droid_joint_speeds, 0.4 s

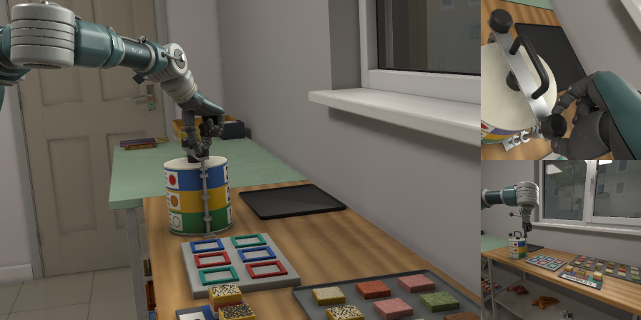R joints 75 111 -86 125 77 -44 19, 375 -418 1050, 0 0 -100, 100 2 0, 12, tips 7 28 124, 22 66 125, 6 45 70, -10 41 62, -21 40 56. Torso joints 778. Base. Camera -594 -1382 1272, 74 65 -18, 65 -76 -7

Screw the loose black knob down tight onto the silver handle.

[0.00, 0.00, 0.00, 0.00, 0.00, 0.00, 0.00, 1.00, 0.002, -0.034, 0.005, -0.010, 0.034, 0.009, 0.000, 0.000, 0.000, 0.000, 0.000, 0.000, 0.000, 0.000, 0.000, 0.000, 0.000, 0.000, 0.000]
